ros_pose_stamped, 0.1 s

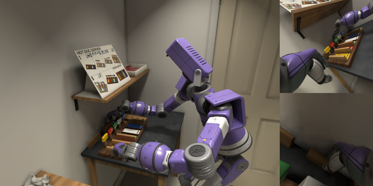R 639 -414 55, 15 -8 -99, 88 -44 17, 4, tips 15 40 124, 21 87 125, 5 31 81, -10 38 58. L 552 100 127, 16 -30 -94, -46 82 -35, 28, tips 14 -25 125, 21 -68 125, 4 -68 125, -13 -69 122. Base. Camera 523 907 792, -9 -94 -34, -99 11 -2
right_pose: {position: {x: 0.6387, y: -0.4144, z: 0.0551}, orientation: {x: 0.848, y: 0.524, z: 0.045, w: 0.074}}
right_gripper: {position: 0.0043}
right_thumb: {thumb_x: 0.0150, thumb_y: 0.0401, thumb_z: 0.1240}
right_index: {index_x: 0.0214, index_y: 0.0874, index_z: 0.1251}
right_middle: {middle_x: 0.0050, middle_y: 0.0314, middle_z: 0.0809}
right_ring: {ring_x: -0.0096, ring_y: 0.0380, ring_z: 0.0583}
left_pose: {position: {x: 0.5525, y: 0.1002, z: 0.1271}, orientation: {x: -0.248, y: 0.953, z: -0.171, w: 0.042}}
left_gripper: {position: 0.0282}
left_thumb: {thumb_x: 0.0144, thumb_y: -0.0249, thumb_z: 0.1249}
left_index: {index_x: 0.0208, index_y: -0.0681, index_z: 0.1255}
left_middle: {middle_x: 0.0038, middle_y: -0.0682, middle_z: 0.1254}
left_ring: {ring_x: -0.0127, ring_y: -0.0689, ring_z: 0.1220}
base: {forward: 0.0000, left: 0.0000, turn_left: 0.000}

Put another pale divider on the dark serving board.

right_pose: {position: {x: 0.6387, y: -0.4144, z: 0.0511}, orientation: {x: 0.847, y: 0.525, z: 0.046, w: 0.075}}
right_gripper: {position: 0.0020}
right_thumb: {thumb_x: 0.0128, thumb_y: 0.0419, thumb_z: 0.1234}
right_index: {index_x: 0.0214, index_y: 0.0869, index_z: 0.1251}
right_middle: {middle_x: 0.0050, middle_y: 0.0304, middle_z: 0.0752}
right_ring: {ring_x: -0.0096, ring_y: 0.0380, ring_z: 0.0582}
left_pose: {position: {x: 0.5524, y: 0.0999, z: 0.1269}, orientation: {x: -0.248, y: 0.953, z: -0.171, w: 0.042}}
left_thumb: {thumb_x: 0.0144, thumb_y: -0.0250, thumb_z: 0.1249}
left_index: {index_x: 0.0207, index_y: -0.0682, index_z: 0.1255}
left_middle: {middle_x: 0.0038, middle_y: -0.0683, middle_z: 0.1254}
base: {forward: 0.0000, left: -0.0001, turn_left: 0.000}
